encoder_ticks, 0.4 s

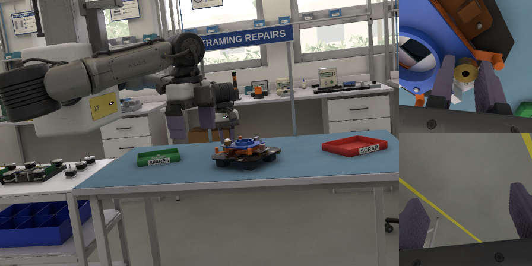R joints 89 70 -81 108 93 -98 66, 470 -400 257, 0 0 -100, 47 88 0, 94. L joints 69 49 -82 116 75 -89 169, 454 216 102, 0 0 -100, -97 -23 0, 26. Torso joints 371. Base. Camera 677 -1312 412, -21 96 -18, 98 19 -12
3064,2844,1128,3277,3101,933,2803,94,2835,2611,1120,3365,2898,1035,3966,26,371,0,0,2048

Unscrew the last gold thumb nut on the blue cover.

3064,2844,1128,3277,3101,933,2803,94,2838,2611,1120,3366,2901,1034,3955,41,372,0,0,2048
